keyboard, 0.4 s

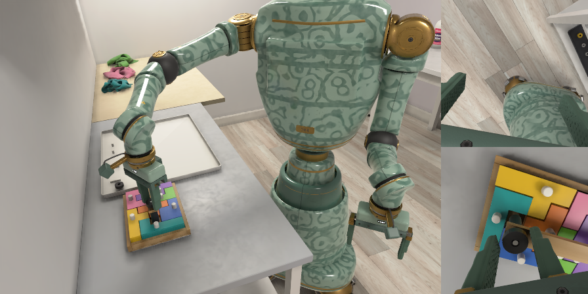R -213 508 616, 0 100 0, -75 0 66, 37. L 357 664 572, 0 100 0, -89 0 45, 110. Base. Camera 1373, -4 51 86, 100 7 0

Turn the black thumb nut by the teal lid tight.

R> q49
